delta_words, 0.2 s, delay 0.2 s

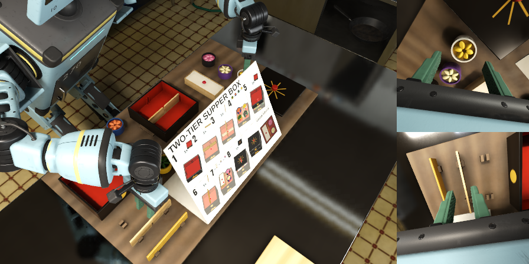R -143 859 366, -11 98 -14, -78 0 63, 29. L 181 892 967, 1 100 1, -15 1 -99, 74. Base. Camera 1000, 0 81 58, 100 0 0

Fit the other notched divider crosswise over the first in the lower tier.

R down 8 tipaway 0 L right 0 B500500500
